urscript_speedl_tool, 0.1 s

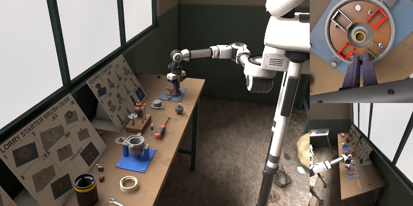R 113 753 1578, 0 100 0, 80 0 61, 7. Base. Camera 793, -1 47 88, 100 3 0

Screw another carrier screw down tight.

speedl(in_tool([0.001, 0.000, 0.000, 0.00, -0.05, 2.16]), a=5)
rq_move(243)
set_base([0.000, 0.000, 0.00])
